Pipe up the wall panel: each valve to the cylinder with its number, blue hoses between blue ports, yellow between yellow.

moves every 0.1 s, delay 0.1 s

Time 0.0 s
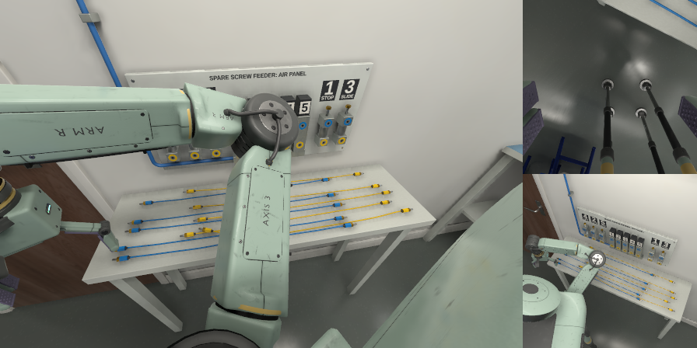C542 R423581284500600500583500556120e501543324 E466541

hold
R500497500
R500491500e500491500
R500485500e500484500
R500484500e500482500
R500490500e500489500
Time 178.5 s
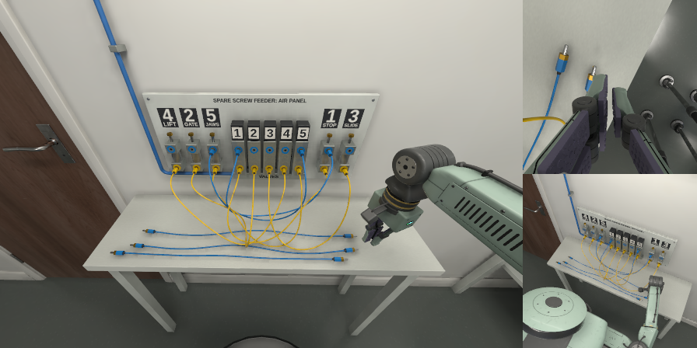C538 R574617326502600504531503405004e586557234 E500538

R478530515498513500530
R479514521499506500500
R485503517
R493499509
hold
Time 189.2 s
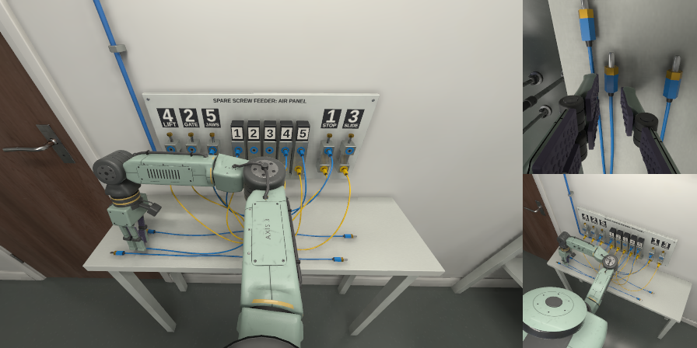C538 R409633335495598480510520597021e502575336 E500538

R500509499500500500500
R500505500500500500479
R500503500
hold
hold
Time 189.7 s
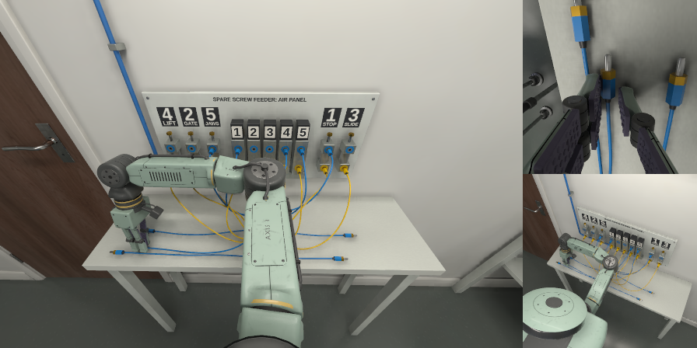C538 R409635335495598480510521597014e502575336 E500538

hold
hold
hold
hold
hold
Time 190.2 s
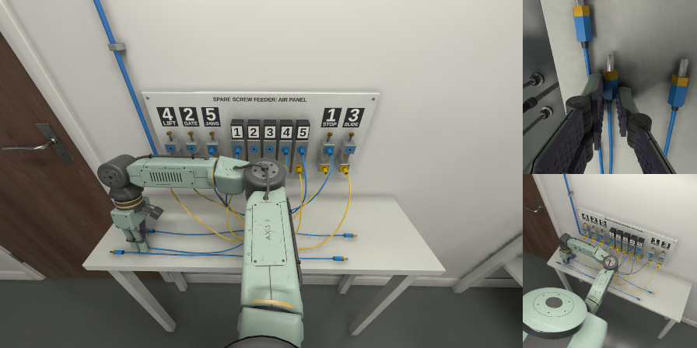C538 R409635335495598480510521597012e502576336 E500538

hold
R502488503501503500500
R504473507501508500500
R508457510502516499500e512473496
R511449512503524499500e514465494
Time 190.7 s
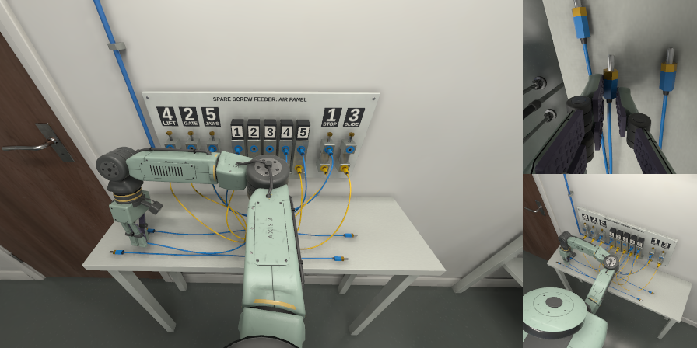C538 R410628336493598481517520596011e503573335 E500538

R513444514504530498500e517460491
R514447513504532498500
R514451513504533497500
R514452513504534497500
R515452515504534496500e504476491
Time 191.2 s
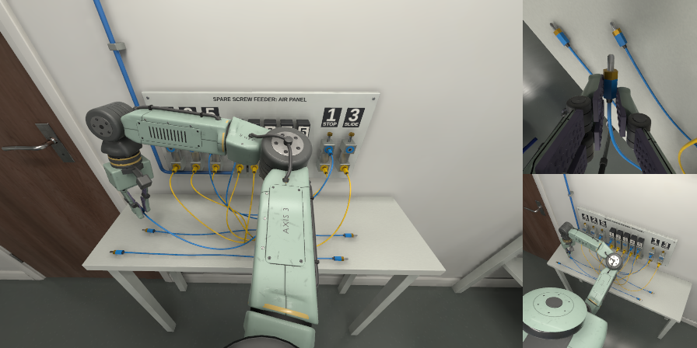C538 R417601343490599493566512574011e511555331 E500538

R517454517503533496500
R517456522502533496500
R518458528502533495500e493479491
R517464535502530495500e487488496
R515474538501525496500
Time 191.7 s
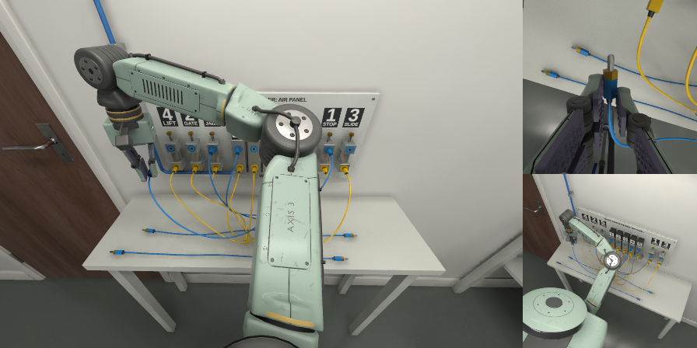C538 R426578355496600502597504524011e511542326 E500538

R510487537501518497500
R505499528501510498500
R502504516
hold
hold
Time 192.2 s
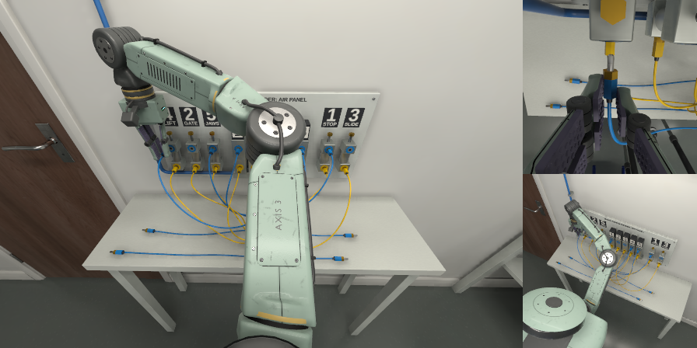C538 R430573369500600503600500502011e505541326 E500538

hold
hold
hold
R499502503
R499504506
R499505508
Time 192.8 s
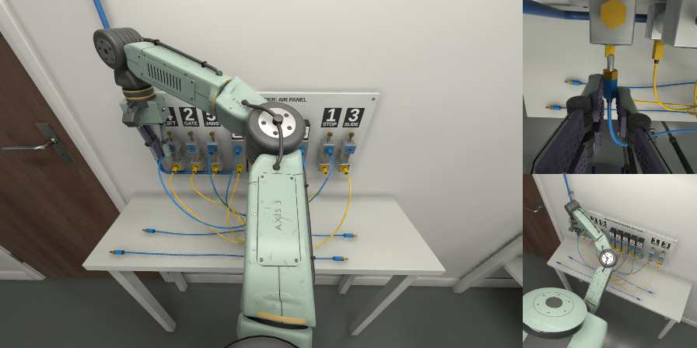C538 R430574369500600503600500502011e505542326 E500538

R500504508
R500502509
R501501512502500500500
R500501516503499501500
R501502519
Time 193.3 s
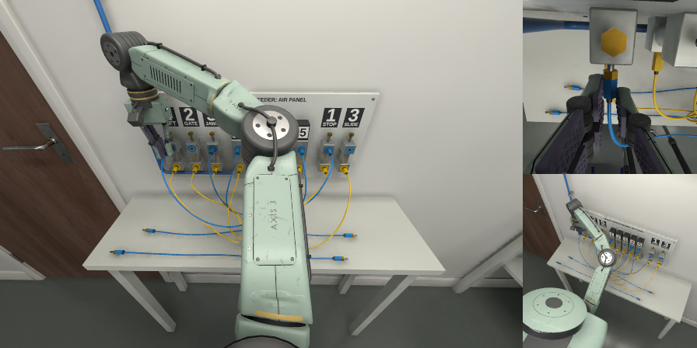C538 R430575374500600503600499503011e503543327 E500538

R500502518
R500503518504500500500e498497498
hold
R500503513
R500502506503502501500
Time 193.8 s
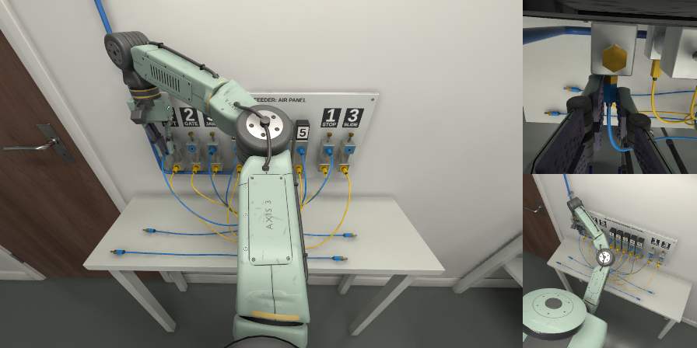C538 R430575376501600502600499504011e500543328 E500538

R500502499501502501500
R500501497
hold
hold
R500501500499500500510
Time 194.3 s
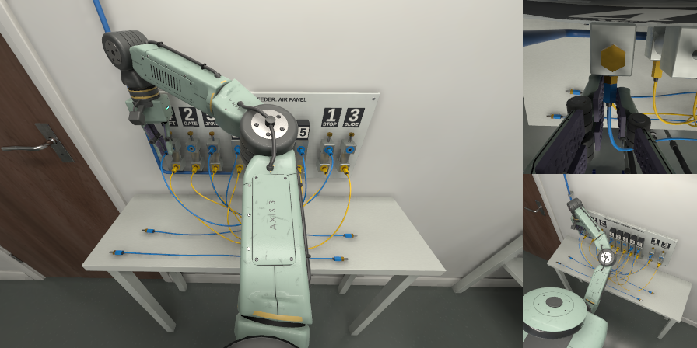C538 R430575375500600504600500502011e502543327 E500538

R500501500500500500507
R500502499500501500500
R500503497
R500504495500501500500
R500505496500501500500
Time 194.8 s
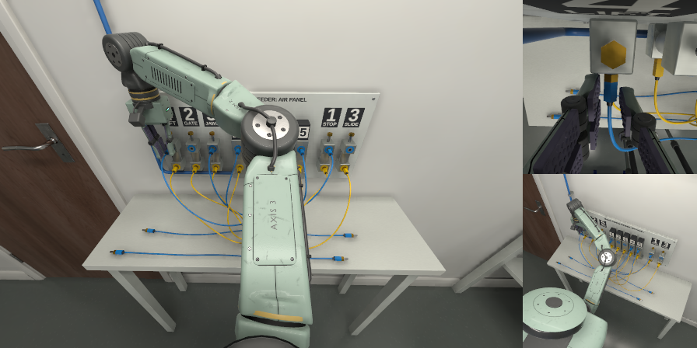C538 R430576374500600504600500501018e503543327 E500538

R500503498
hold
hold
R500500500500500500482
hold
R500500500
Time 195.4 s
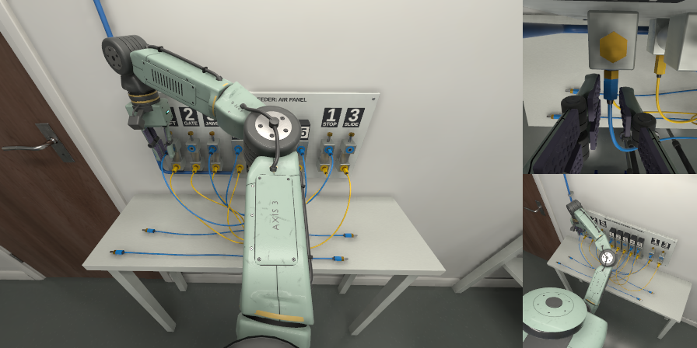C538 R430577373500600504600500500017e504544327 E500538

hold
hold
hold
hold
hold
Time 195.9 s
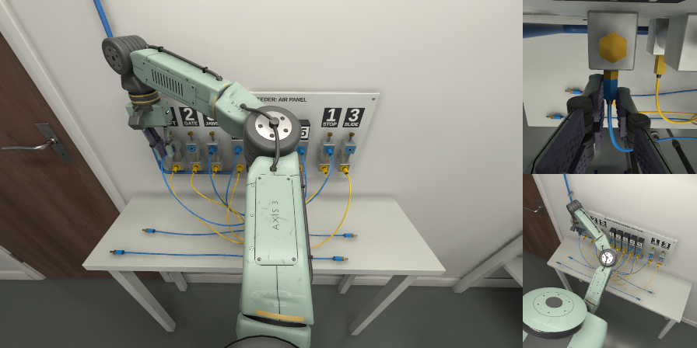C538 R430577373500600504600500500011e504544327 E500538

hold
hold
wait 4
R500500504501499500500
R500501508503499500500
R500501513
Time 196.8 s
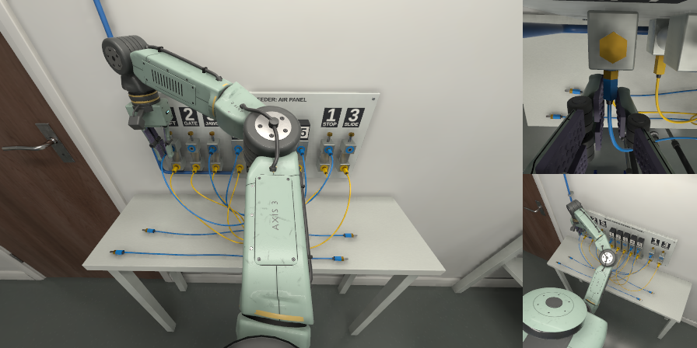C538 R430577373500600504600500501010e504544327 E500538

R500501518503499500500
R500501520
R500502519504500501500
R500502516
R500501513
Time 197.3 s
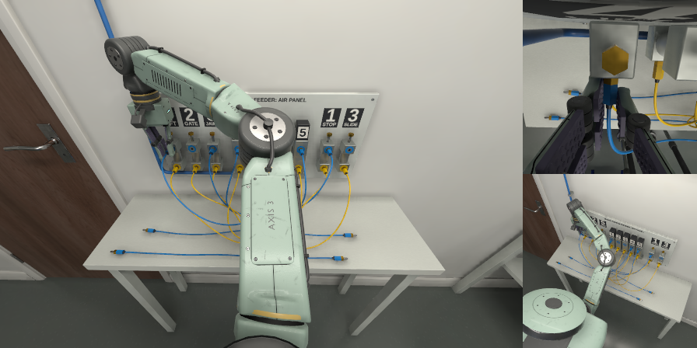C538 R429577376501600504600499502011e501545328 E500538

R500501504502501501500
R499500495501502501500e507495498
R499500493
hold
hold
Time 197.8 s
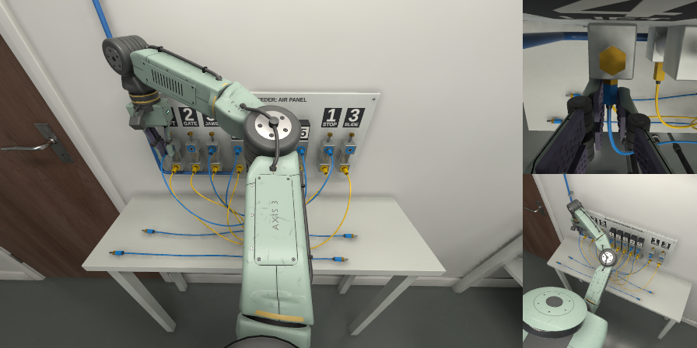C538 R429577374500600506600500500010e504543327 E500538

R500500494498500500512
hold
hold
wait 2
R500499498
hold
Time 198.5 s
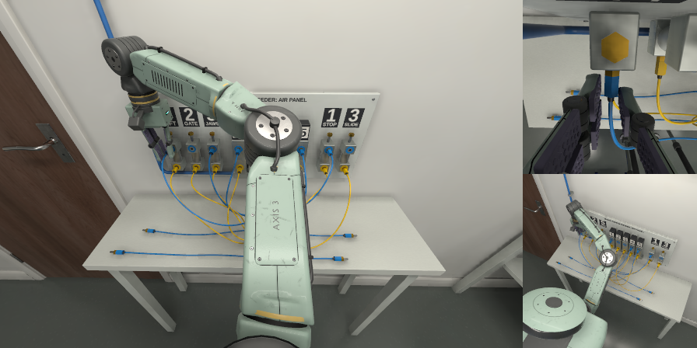C538 R429577373500600505600500500020e504543327 E500538

hold
R500498499500499500500
R500487495500497500500
R498474488500493499500
R487470476500484498500
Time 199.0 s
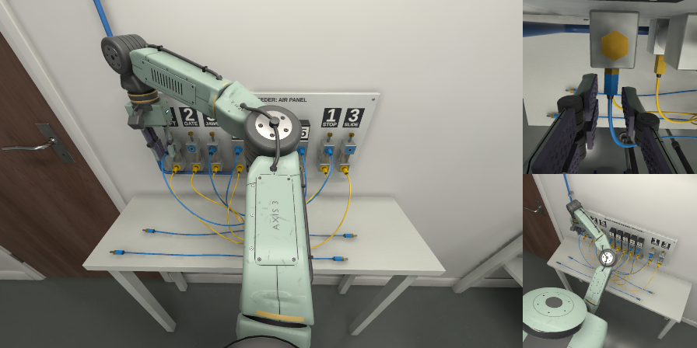C538 R429576373500600504600500502023e504543327 E500538

R474478466500476498517e482488494
R466499462500470498500e482497498
R466519464500467498500e486507503
R473536472500466498500e492517508
R479544479501466498500e497522511
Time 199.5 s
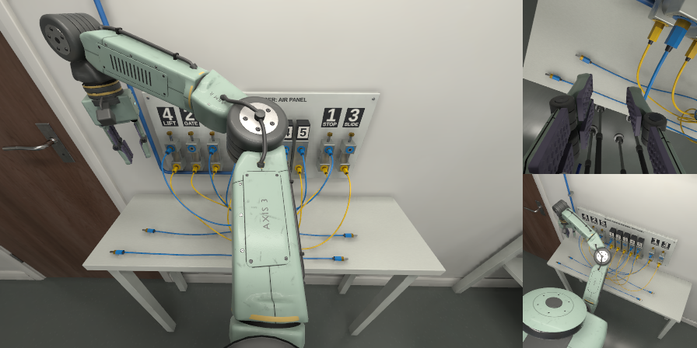C538 R417570357501600505590497543036e497540325 E500538

R486549485501467498500e501525512
R490551489501468498500e504526511
R492555491501467498500e504529511
R493558493501467499500e505532511
R494558495502469499500e504533510
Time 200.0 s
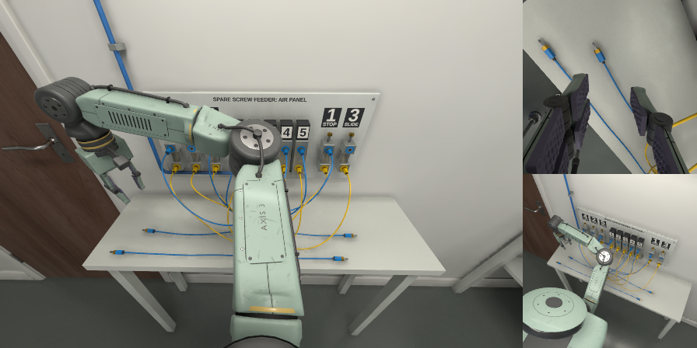C538 R410595349501600508550492586040e497553331 E500538

R495555497502474500500e504530508
R496548498501481500500e504523505
R498537500500489500500e502519504
R500520500500495500500e502511502
hold
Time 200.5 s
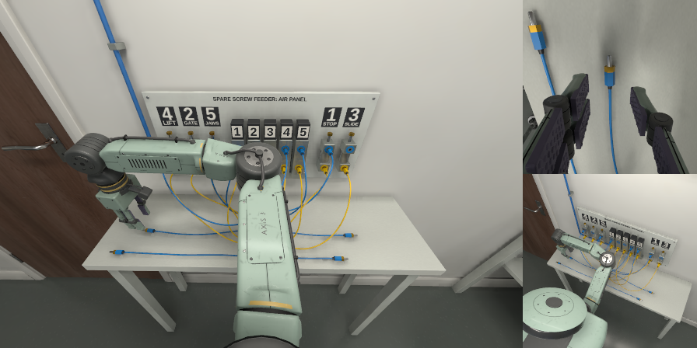C538 R407621347499599510512490599040e498566334 E500538

hold
R500499500
R501502500500500500481
R504509501
R508517502
